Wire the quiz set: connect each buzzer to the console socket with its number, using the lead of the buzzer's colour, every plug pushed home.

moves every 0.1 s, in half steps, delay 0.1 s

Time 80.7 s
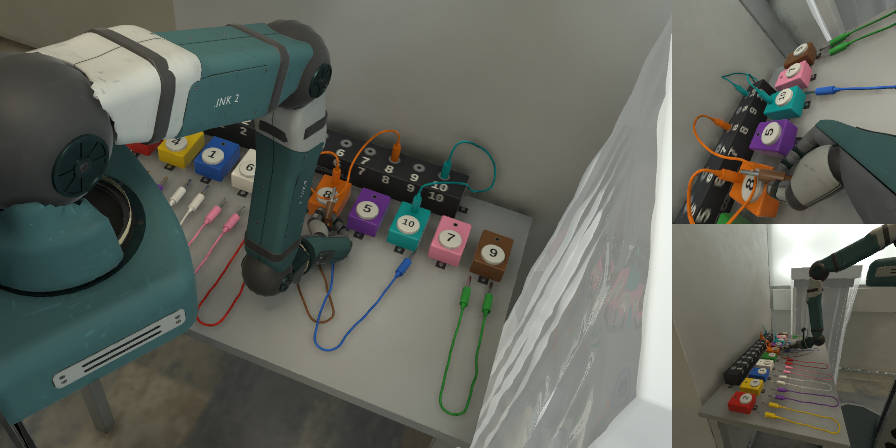C548 R517725452496523597588546493002t515535624i516559625m507544569e497614409

R500488502m500500497
R498466504
R498442506500498500500
R496422508498498498500m500500497
R496404508491492488500
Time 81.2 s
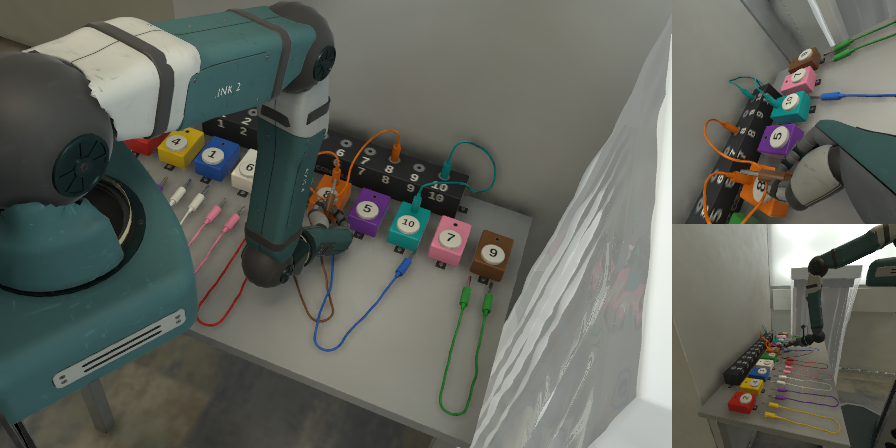C548 R517718453496523597588546493002t515535624i516559625m507544565e498608411

R496394508481482473500
R496394504472474459500
R498404498470472455500
R498410490470474455500
R499412482468474456500
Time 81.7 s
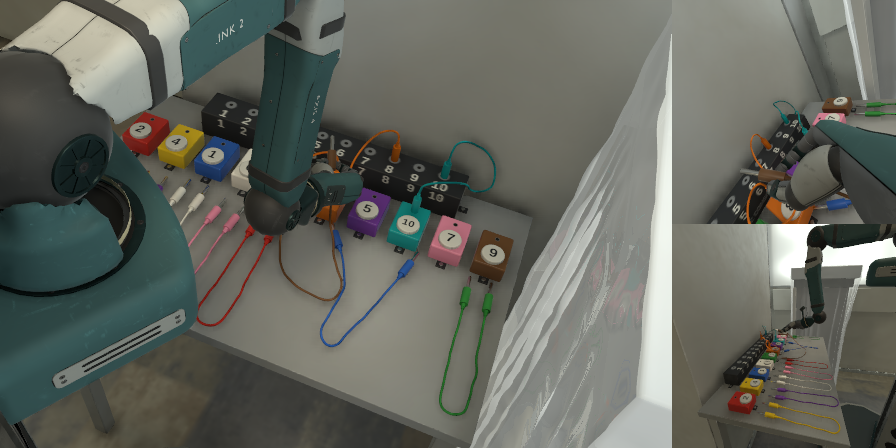C548 R516692453489544589598521502002t515535624i516559625m507544563e499578413

R499418476470476459500
R497424472476482467500
R497444478485488479500
R499474490
hold
